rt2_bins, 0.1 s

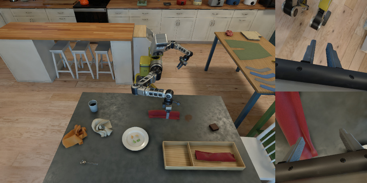R 141 -584 120, 1 -13 -99, 2 -99 13, 85. L 335 184 82, -49 -10 -87, -26 96 4, 26. Base. Camera -41 -1493 1210, -5 73 -68, 100 7 -1

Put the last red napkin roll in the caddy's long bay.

0 127 142 123 132 127 127 58 128 128 128 128 128 128 195 128 128 128
